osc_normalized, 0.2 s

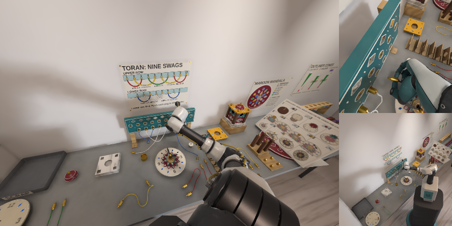R 439 -501 160, 57 20 -79, -41 -77 -49, 1, tips 18 34 106, 20 57 108, 7 45 62, -10 43 56, -22 42 51. Base. Head -45 35. Camera 55 -68 717, 58 -58 -58, -71 -71 0

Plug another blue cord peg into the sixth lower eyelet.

[0.049, -0.020, 0.009, 0.012, 0.007, -0.032, 1.00, 0.001, -0.027, 0.018, -0.007, 0.024, 0.017, 0.000, 0.000, 0.000, 0.000, 0.000, 0.000, 0.000, 0.000, 0.000, 0.000, 0.000, 0.000, 0.000, 0.000]
